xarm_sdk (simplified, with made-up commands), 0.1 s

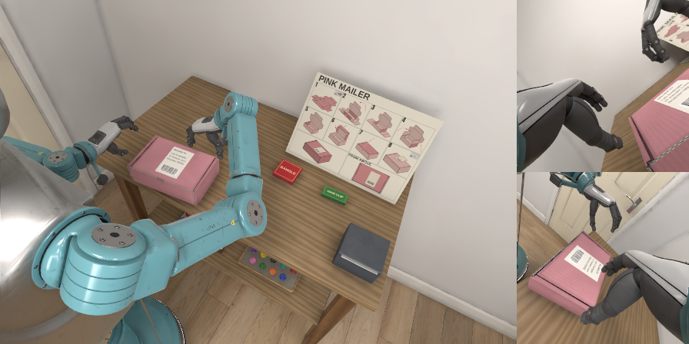R 527 -72 147, 1 0 -100, 0 100 0, 89, tips 15 -5 124, 21 98 125, 4 101 125. L 449 155 138, 71 2 -70, -70 -2 -71, 62, tips 14 0 124, 21 -77 126, 4 -77 125. Base. Camera -12 -475 841, 60 25 -76, 47 -88 8
right.set_servo_cartesian([526.8, -71.6, 146.8, 180.0, 0.3, -179.9])
right.set_gripper_position(790)
right.move_thumb(15.0, -4.7, 124.1)
right.move_index(21.3, 98.4, 125.3)
right.move_middle(4.0, 100.7, 125.0)
left.set_servo_cartesian([449.0, 155.4, 138.5, -134.8, 0.0, -88.1])
left.set_gripper_position(550)
left.move_thumb(13.7, -0.2, 123.9)
left.move_index(21.2, -77.3, 125.7)
left.move_middle(4.1, -77.5, 125.1)
base.move(0.0, 0.0, 0.0)

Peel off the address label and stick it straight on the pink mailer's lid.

right.set_servo_cartesian([524.3, -120.0, 167.3, 180.3, 0.0, -185.6])
right.set_gripper_position(850)
right.move_thumb(15.6, -12.8, 123.0)
right.move_index(21.3, 105.4, 124.0)
right.move_middle(4.4, 106.0, 125.1)
left.set_servo_cartesian([460.6, 192.1, 159.7, -135.3, 0.0, -93.1])
left.set_gripper_position(692)
left.move_thumb(14.8, 2.6, 124.0)
left.move_index(21.2, -95.4, 125.2)
left.move_middle(4.1, -95.5, 125.2)
base.move(0.1, 0.0, 0.0)
